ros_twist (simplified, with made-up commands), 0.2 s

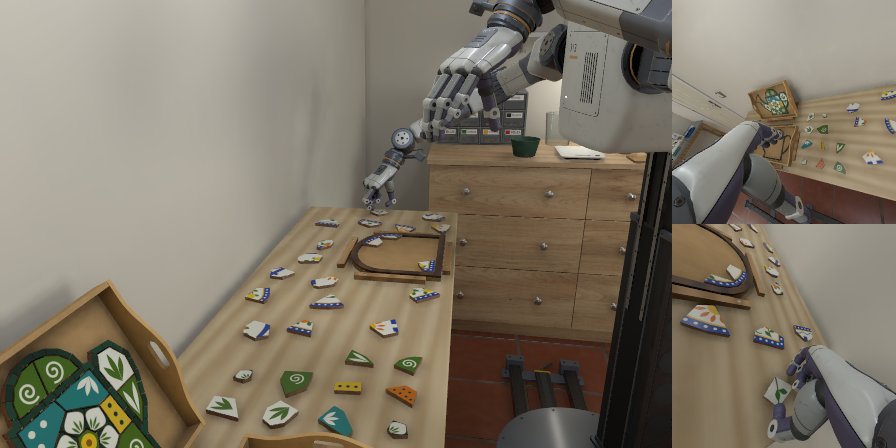R 485 -487 816, -1 0 -100, 86 51 -1, 27, tips 16 17 107, 16 76 108, 6 43 74, -10 40 66, -21 39 59. L 459 337 1203, 0 0 -100, -92 -39 0, 96, tips 15 12 123, 21 -106 124, 4 -106 125, -13 -107 122, -28 -104 102. Base. Camera 668 1122 1338, -3 -94 -33, -100 4 -3

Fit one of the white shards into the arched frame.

right_twist: {linear: {x: 0.000, y: -0.001, z: -0.055}, angular: {x: 0.01, y: 0.00, z: -0.06}}
right_gripper: {position: 0.028}
right_thumb: {thumb_x: 0.000, thumb_y: 0.000, thumb_z: 0.000}
right_index: {index_x: 0.000, index_y: 0.000, index_z: 0.000}
right_middle: {middle_x: 0.000, middle_y: 0.000, middle_z: 0.000}
right_ring: {ring_x: 0.000, ring_y: 0.000, ring_z: 0.000}
right_little: {little_x: 0.000, little_y: 0.000, little_z: 0.000}
left_twist: {linear: {x: 0.000, y: 0.000, z: 0.000}, angular: {x: 0.00, y: 0.00, z: 0.00}}
left_gripper: {position: 0.096}
left_thumb: {thumb_x: 0.000, thumb_y: 0.000, thumb_z: 0.000}
left_index: {index_x: 0.000, index_y: 0.000, index_z: 0.000}
left_middle: {middle_x: 0.000, middle_y: 0.000, middle_z: 0.000}
left_ring: {ring_x: 0.000, ring_y: 0.000, ring_z: 0.000}
left_little: {little_x: 0.000, little_y: 0.000, little_z: 0.000}
cmd_vel: {linear: {x: 0.000, y: 0.000}, angular: {z: 0.00}}
